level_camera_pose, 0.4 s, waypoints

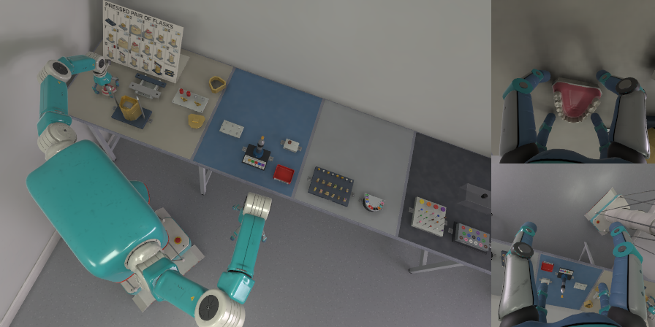R 120 1138 257, 0 100 0, -68 0 74, 126, tips 0 -73 123, 72 0 123, 0 72 123, -72 0 123. L -566 1553 1040, 1 100 -1, 86 0 51, 90, tips 0 52 123, 51 0 123, 0 -51 123, -51 0 123. Base. Camera 2419, 9 92 38, 100 -10 0
R530784314500600500432500574126t500500500i500500500m500500500r500500500 L358888510501600499586500551090t500500500i500500500m500500500r500500500 B500500500

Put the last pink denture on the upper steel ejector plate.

L358889510501600499586500551090t500499500i501500500
